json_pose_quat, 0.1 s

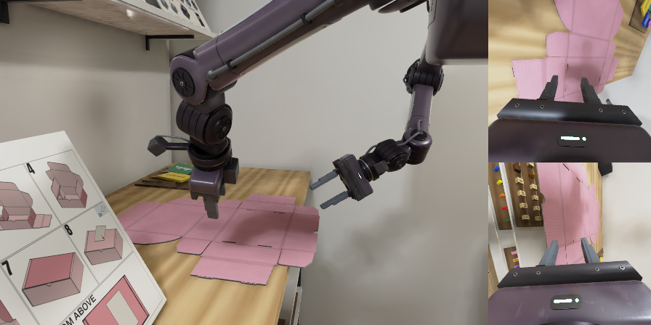R 345 -70 862, 75 45 -49, 51 9 86, 45. L 481 241 917, 19 -56 -81, 14 -80 58, 45. Base. Camera 167 857 1137, 38 -90 -20, -92 -39 2
{"right": {"position": [0.345, -0.070, 0.862], "rotation": [0.206, 0.490, 0.710, 0.462], "gripper": 0.045}, "left": {"position": [0.481, 0.241, 0.917], "rotation": [0.302, 0.946, 0.096, 0.069], "gripper": 0.045}, "base": [0.000, 0.000, 0.000]}

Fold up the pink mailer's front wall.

{"right": {"position": [0.323, -0.054, 0.843], "rotation": [0.211, 0.475, 0.706, 0.481]}}
